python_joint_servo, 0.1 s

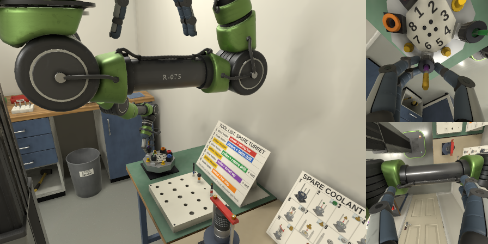R joints 1 79 130 0 111 0, 258 -220 1616, 0 0 -100, 100 0 0, 126, tips 0 -75 146, 12 74 147, -12 74 147. L joints 41 37 36 4 -113 5, 467 551 918, 1 0 -100, -69 -72 -1, 22, tips 0 21 144, 12 -21 146, -12 -16 146. Torso joints 812. Base. Camera 85 -691 1639, 41 82 -39, 90 -44 0
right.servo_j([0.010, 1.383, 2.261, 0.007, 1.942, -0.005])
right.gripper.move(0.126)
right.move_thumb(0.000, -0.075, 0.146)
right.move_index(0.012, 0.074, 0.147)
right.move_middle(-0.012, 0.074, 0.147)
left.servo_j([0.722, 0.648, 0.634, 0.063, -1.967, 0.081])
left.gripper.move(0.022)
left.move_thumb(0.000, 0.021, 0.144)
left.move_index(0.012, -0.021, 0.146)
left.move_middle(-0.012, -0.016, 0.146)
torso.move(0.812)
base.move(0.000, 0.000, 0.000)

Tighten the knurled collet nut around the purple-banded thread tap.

right.servo_j([0.016, 1.384, 2.263, 0.010, 1.939, -0.009])
left.servo_j([0.643, 0.607, 0.709, -0.320, -1.940, -0.502])
left.gripper.move(0.007)
left.move_thumb(0.000, 0.010, 0.141)
left.move_index(0.012, -0.009, 0.143)
left.move_middle(-0.012, -0.007, 0.143)
